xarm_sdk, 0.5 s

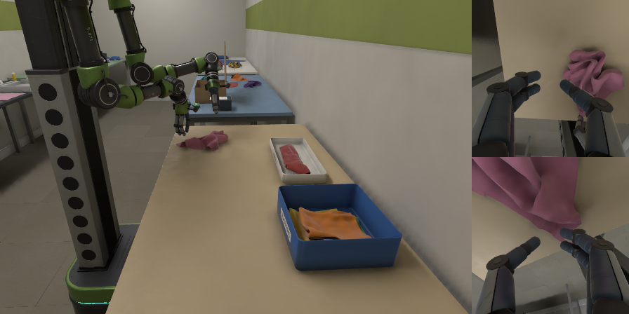R 318 141 63, 0 -1 -100, -36 -93 1, 30, tips 0 -25 145, 12 23 146, -12 23 146. L 470 273 131, 8 0 -100, 0 -100 0, 30, tips 0 24 146, 12 -23 147, -12 -23 147. Base. Camera 497 -1219 524, 4 91 -40, 100 -5 0
right.set_servo_cartesian([317.9, 140.6, 63.3, 179.6, -0.1, -21.4])
right.set_gripper_position(205)
right.move_thumb(0.0, -24.6, 145.1)
right.move_index(11.5, 22.8, 146.3)
right.move_middle(-11.5, 22.9, 146.3)
left.set_servo_cartesian([469.7, 272.7, 131.0, 179.9, -4.8, 0.2])
left.set_gripper_position(202)
left.move_thumb(0.0, 23.8, 145.6)
left.move_index(11.5, -23.3, 146.8)
left.move_middle(-11.5, -23.1, 146.6)
base.move(0.0, 0.0, 0.0)

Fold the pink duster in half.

right.set_servo_cartesian([314.6, 144.8, 32.6, 180.0, -0.1, -21.8])
right.set_gripper_position(208)
right.move_thumb(0.0, -24.5, 145.1)
right.move_index(11.5, 22.9, 146.2)
right.move_middle(-11.5, 23.0, 146.2)
left.set_servo_cartesian([469.7, 272.5, 131.0, 180.0, -4.8, 0.2])
left.move_thumb(0.0, 23.7, 145.6)
left.move_index(11.5, -23.2, 146.8)
left.move_middle(-11.5, -24.0, 147.0)
base.move(-0.1, 0.1, 0.0)
